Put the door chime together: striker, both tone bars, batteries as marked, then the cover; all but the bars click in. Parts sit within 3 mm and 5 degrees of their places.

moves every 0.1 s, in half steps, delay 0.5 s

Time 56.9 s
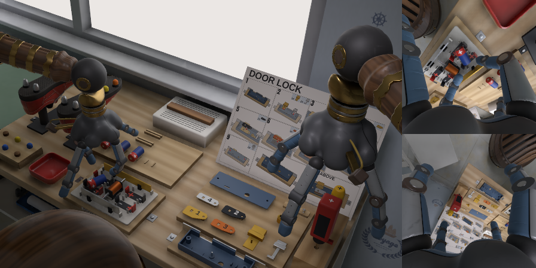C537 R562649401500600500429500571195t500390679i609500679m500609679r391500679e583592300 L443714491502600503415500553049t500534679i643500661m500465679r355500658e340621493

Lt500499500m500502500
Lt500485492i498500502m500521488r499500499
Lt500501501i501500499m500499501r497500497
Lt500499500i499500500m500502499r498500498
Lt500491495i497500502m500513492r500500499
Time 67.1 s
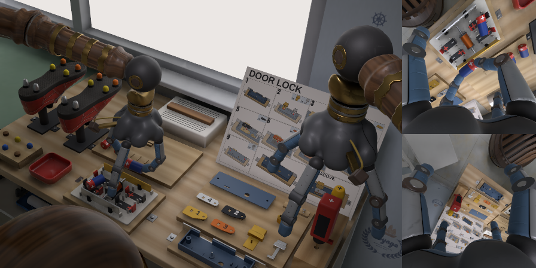C537 R562649401500600500429500571195t500390679i609500679m500609679r391500679e583591299 L466706482488599508411486543043t500530678i616500677m500468678r371500671e376617504

hold
L497500499
hold
hold
L498512501
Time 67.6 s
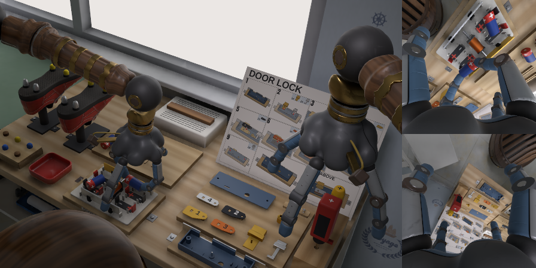C537 R562649401500600500429500570195t500390679i609500679m500609679r391500679e583592299 L467714476488599508416486552043t500530678i616500677m500468678r371500671e379621504

L498524501499502498500
L499518498496502495500
L503508497496500493500
L499506498491498486500
L494506502488500481500
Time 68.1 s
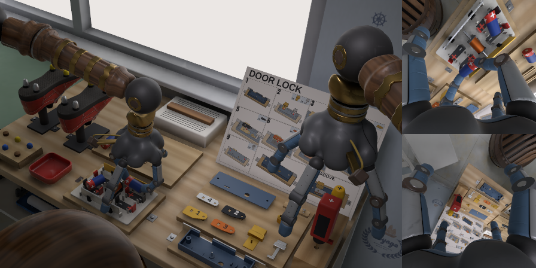C537 R562649401500600500429500570195t500390679i609500679m500609679r391500679e583592299 L467716476488599508416486552043t500530678i616500677m500468678r371500671e379622504

L494508502491500484500
L496508499
L497504499
hold
hold
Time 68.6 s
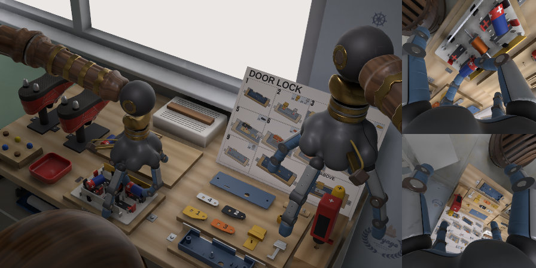C537 R562649401500600500429500570195t500390679i609500679m500609679r391500679e583592299 L467720476498600501415498553042t500530678i616500677m500468678r371500671e369627502

hold
Lt500489495i499500500m499514494
L497500499t500496498i499500500m500505498
Lt500501500i501500500m500499500
L500498500t500501500i501500500m500499500
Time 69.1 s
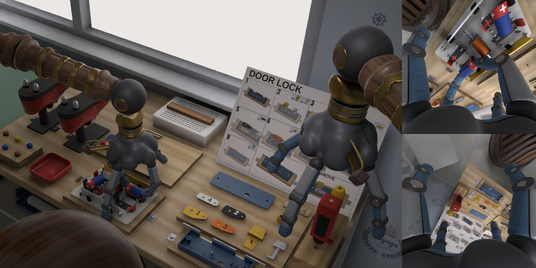C537 R562649401500600500429500570195t500390679i609500679m500609679r391500679e583592299 L467720476502600499415502553042t500530678i616500677m500468677r371500671e366629501

L500496500t500502500m500499500
L497492499t500503500m500498500
L499474496503500501500t500503500e508480504
L499460496e514468504
L499472496501500502500t500502500i508500496r495500497e509480503
L499490498t500502500i517500490m500499500r489500492
Li517500490m500498501
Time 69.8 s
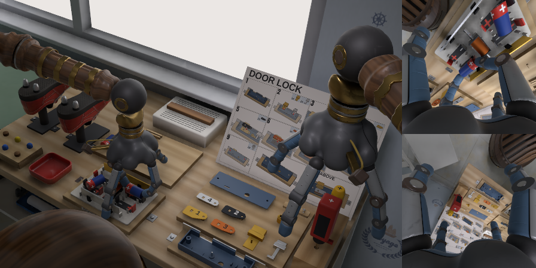C537 R562649401500600500429500570195t500390679i609500679m500609679r391500679e583592299 L467720477501600499415501553048t500533678i617500677m500465678r371500671e366629502

Li516500489r494500495
Lt500498501i515500488m500501501r491500492
L499500498t500493500i511500491m500507500
Lt500489500m500512500
Lt500488500m500513500
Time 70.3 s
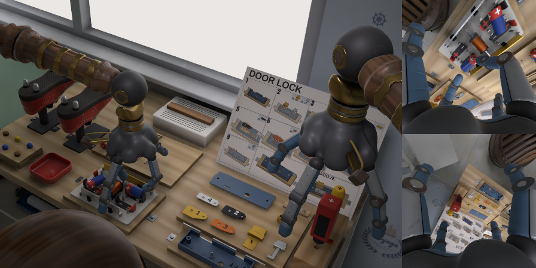C537 R562649401500600500429500570195t500390679i609500679m500609679r391500679e583592299 L467714476500600500415500553053t500537678i628500671m500464678r365500667e367624502

Lt500489500m500512500
Lt500490495i498500502m500516492r502500502
Lt500499500i501500500m500503499r499500500
Lt500495498i499500501m500509496r501500501
Lt500482490i495500504m500524485r504500503
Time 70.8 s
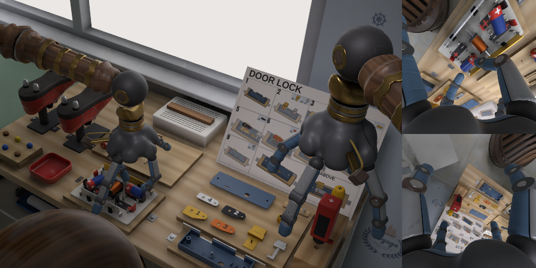C537 R562649401500600500429500570195t500390679i609500679m500609679r391500679e583592299 L467715476500600500415500553033t500526679i645500658m500473679r354500658e368624502

Lt500500502i501500499m500497503r500500499
Lt500496498i502500498m500506497r499500499
Lt500508505i506500494m500488507r494500494
Lr495500496
L497500499i503500497
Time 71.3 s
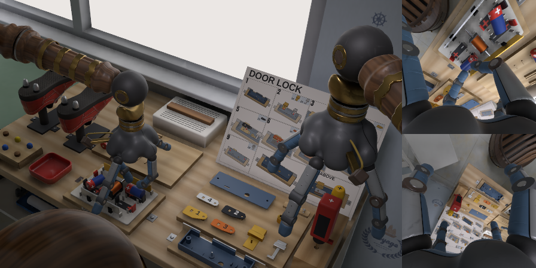C537 R562649401500600500429500571195t500390679i609500679m500609679r391500679e583592299 L467715476500600500415500553010t500516676i644500660m500487675r356500659e368624502

Lr495500496
L499500498i503500497r496500496
L499500498i503500497
L499502498i503500497
hold
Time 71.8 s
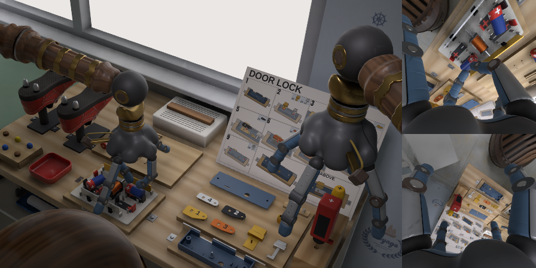C537 R562649401500600500429500570195t500390679i609500679m500609679r391500679e583592299 L467715476500600500415500553015t500518679i640500663m500483678r358500661e367624502

Li505500496
L497500499i506500495
hold
L499502498i505500496
L499508498i505500496
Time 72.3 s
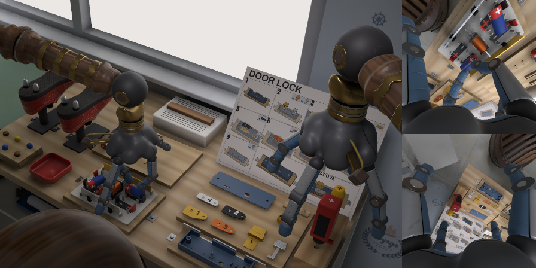C537 R562649401500600500429500570195t500390679i609500679m500609679r391500679e583592299 L467715476500600500415500553017t500519679i637500665m500482678r354500657e368625502

L499516498i505500496
L499522498i504500496
L497526499
L497524499i503500497m500499501
L499528496i503500497m499499501
